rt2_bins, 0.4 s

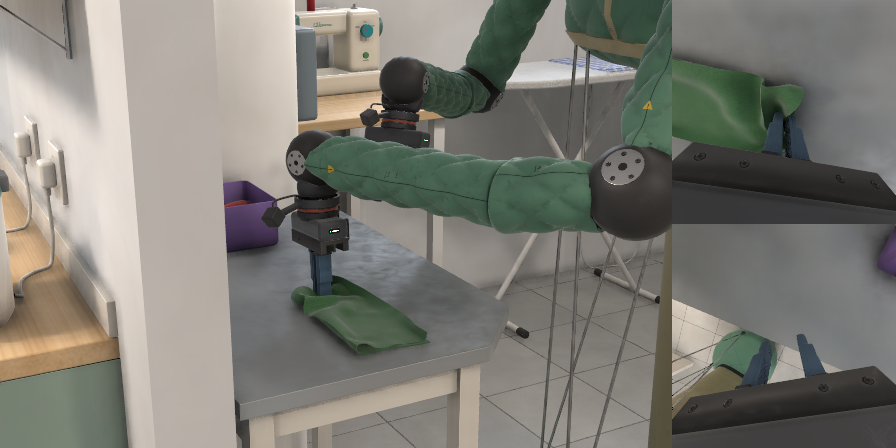R 480 -144 93, 20 19 -96, 71 -70 0, 36. L 667 79 15, -1 9 -100, 17 -98 -9, 6. Base. Camera 1019 1442 560, -25 -92 -30, -96 27 -2

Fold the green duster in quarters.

0 128 128 128 128 128 128 171 128 130 128 130 129 128 242 128 128 128
